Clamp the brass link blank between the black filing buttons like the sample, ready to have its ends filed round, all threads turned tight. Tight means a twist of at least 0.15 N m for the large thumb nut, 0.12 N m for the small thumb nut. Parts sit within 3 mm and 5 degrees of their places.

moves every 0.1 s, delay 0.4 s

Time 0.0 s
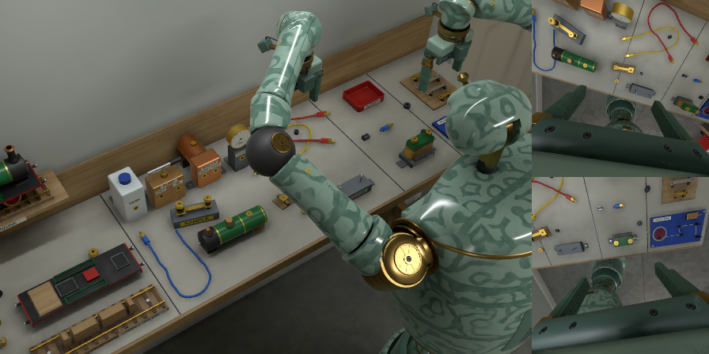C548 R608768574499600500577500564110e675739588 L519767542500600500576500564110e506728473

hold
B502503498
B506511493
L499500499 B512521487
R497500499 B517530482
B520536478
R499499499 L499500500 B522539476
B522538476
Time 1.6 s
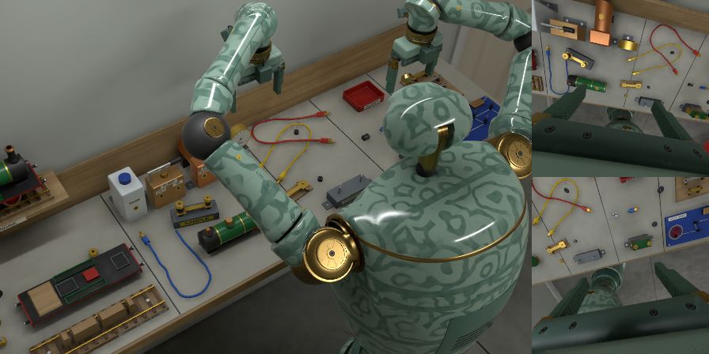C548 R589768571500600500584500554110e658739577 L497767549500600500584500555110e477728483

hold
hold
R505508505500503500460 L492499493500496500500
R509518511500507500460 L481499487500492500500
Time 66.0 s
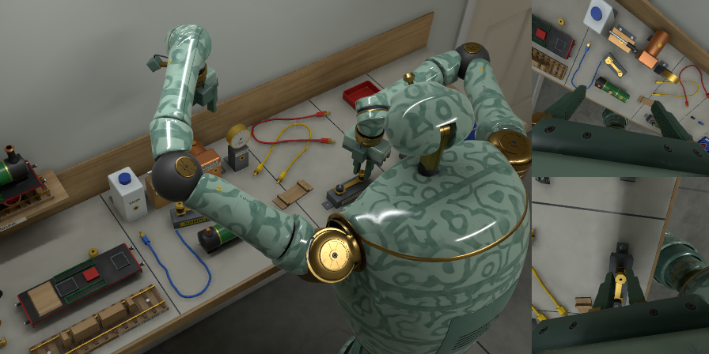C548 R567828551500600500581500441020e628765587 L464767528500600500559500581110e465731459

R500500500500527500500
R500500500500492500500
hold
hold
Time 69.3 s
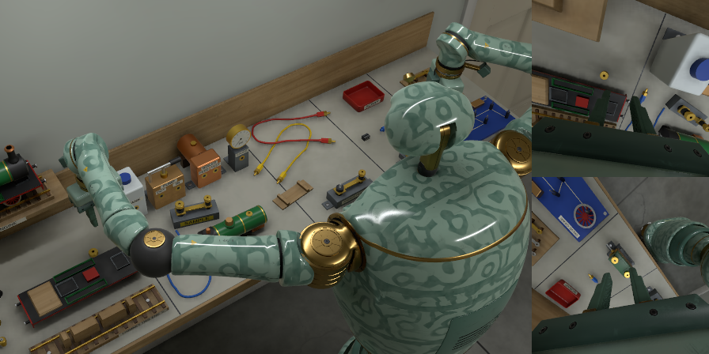C548 R616800582500600500513500401030e684760568 L410818497500600500578500562034e454763440

L500508500
hold
hold
hold
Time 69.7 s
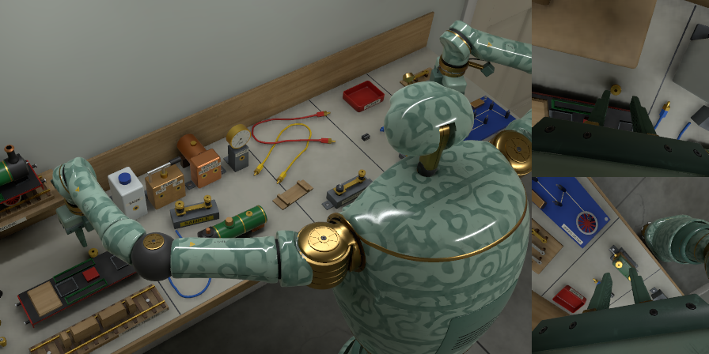C548 R617801583500600499510499400030e686760567 L404831494501600500582499557034e454769442

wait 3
L501498499
hold
L500499500
L500500500
hold
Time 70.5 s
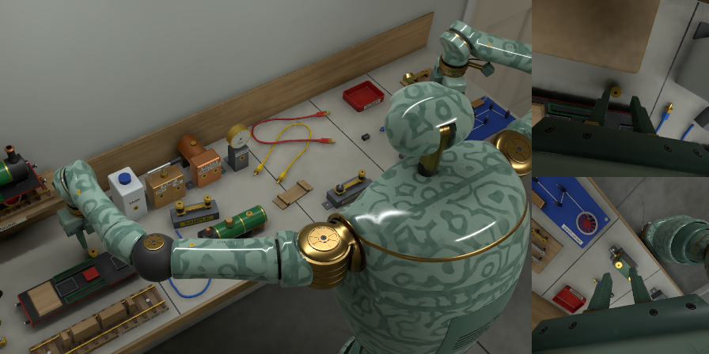C548 R617801583500600500510499400030e686760567 L404833494500600500582500557034e454770442

L500498498500503500500
L500497495500507501500
L501498493500509501500
L501499492499509500500
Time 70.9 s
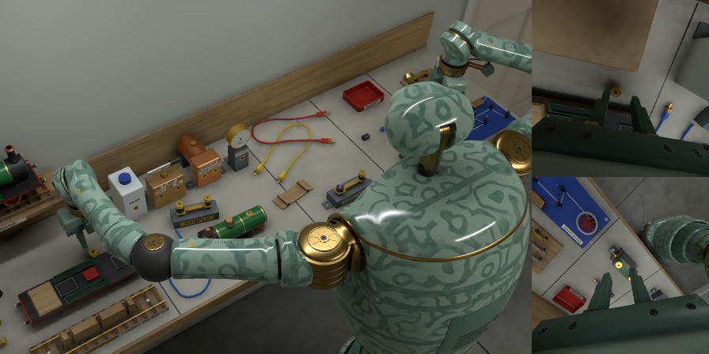C548 R617801583500600500510499400030e686760567 L404832494500600500582500557034e454770442

L501499495499506500500
L500499498500502500500
hold
hold
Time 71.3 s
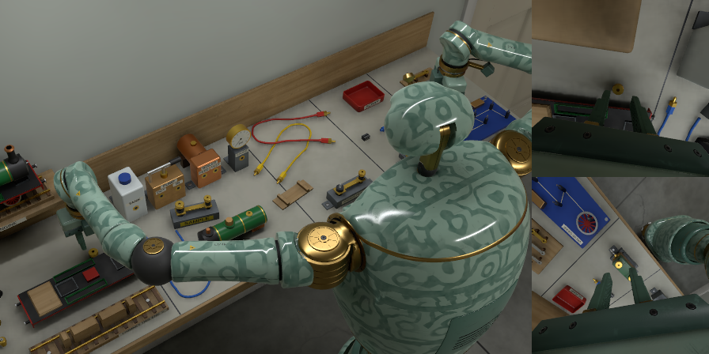C548 R617801583500600500510499400030e686760567 L404832492500600500587500548034e454770440

L500510499
L500519499
L500521499
L500516499
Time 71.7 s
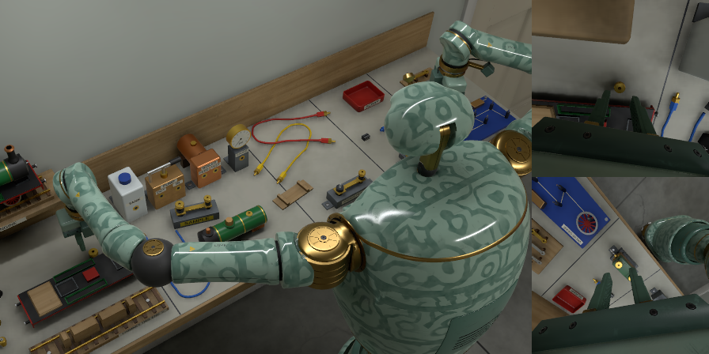C548 R617801583500600500510499400030e686760567 L404832491500600500589500545034e454770439

L500508500
L501502500
hold
hold
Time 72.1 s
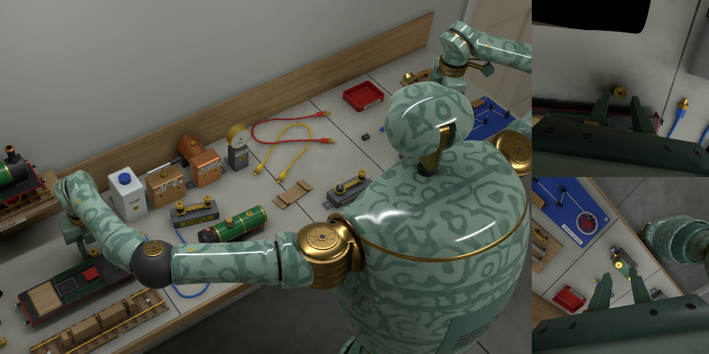C548 R617801583500600500510499400030e686760567 L404838491500600500589500546034e454772440

L500500500500500500466
hold
hold
hold
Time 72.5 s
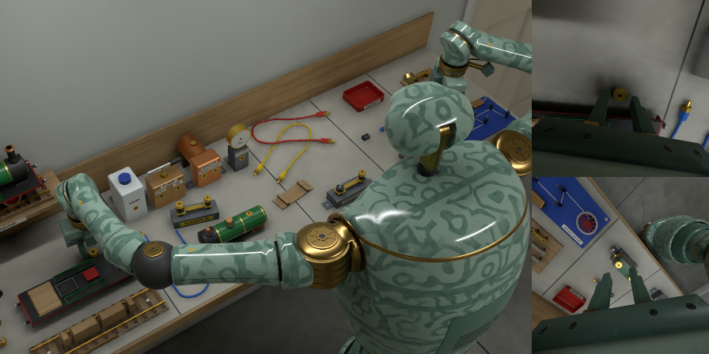C548 R617801583500600500510500400030e686760567 L404840491500600500589500545034e454773440

L500497499
L500487499
L501475500
L506462501e500483494
L513453503500499500500
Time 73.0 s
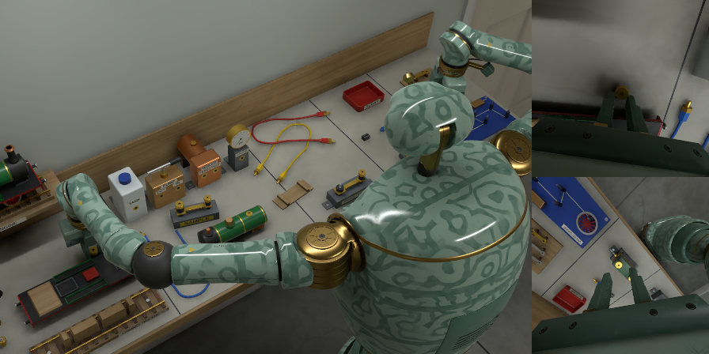C548 R617801583500600500510499400030e686760567 L404840491500600500589500546019e454773440

L525454508
L537461513500499499500
L546473516500499499500
L552483518499498499500
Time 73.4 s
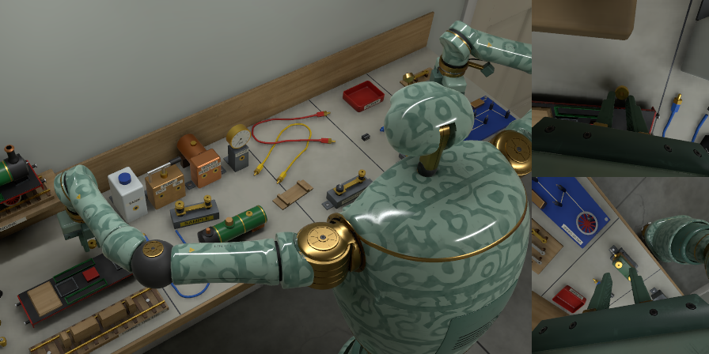C548 R617801583500600500510499400030e686760567 L405831491500600500589500545019e454770438

L555492519
L556497520500499499500
L556500520500499499500
L557500520
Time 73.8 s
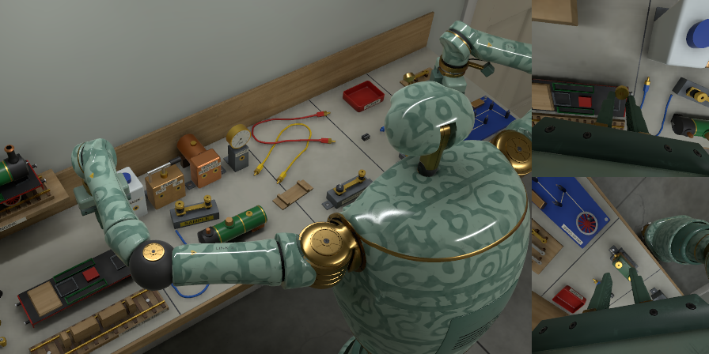C548 R617801583500600499510499400030e686760567 L418815496499600500588501547019e454764433

L557500520500499499500
L557500520500498499500e499490519
L557500520
L556500519500499499500
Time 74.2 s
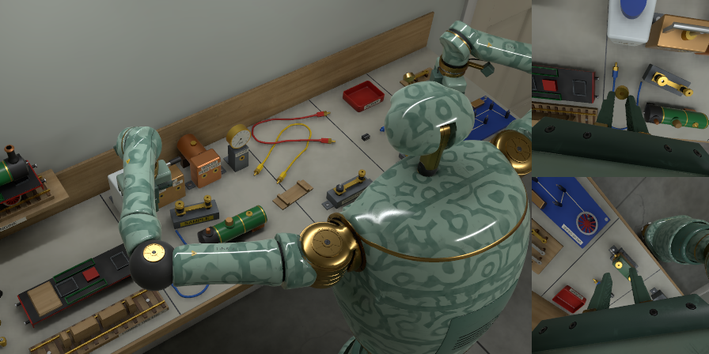C548 R617801583500600499510499400030e686760567 L441813504499600500587501549019e455763433

L557501519500499499500
L556500520
L557500520500499499500
L556500520
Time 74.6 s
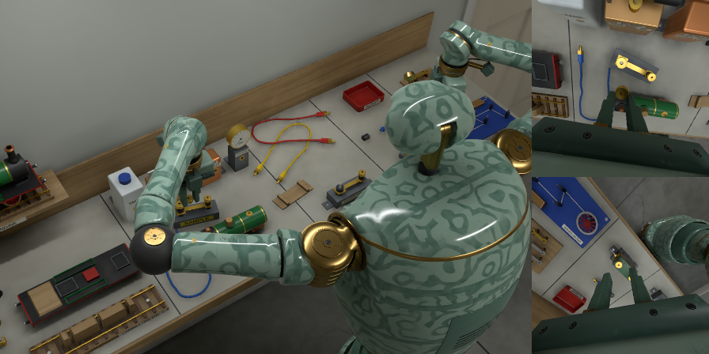C548 R617800583500600500510500400030e686759566 L464813511499600500586501550019e454759440

L556500520500498499500
L556500520
L556500520
L556500519501499499500
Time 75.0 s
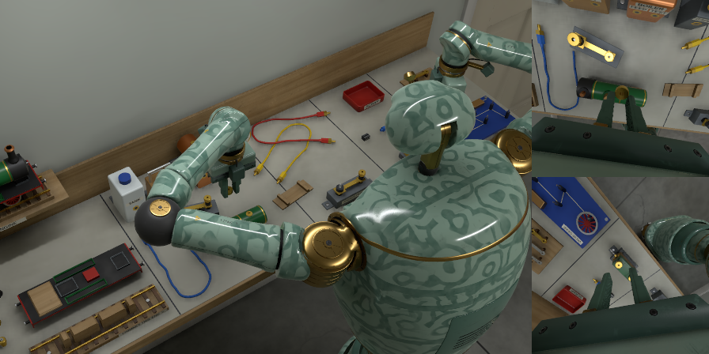C548 R617801583500600500510499400030e686760566 L487813519499600500586501552019e456756455

L556500519
L556500520500499499500
L556502521500498499500
L556504520
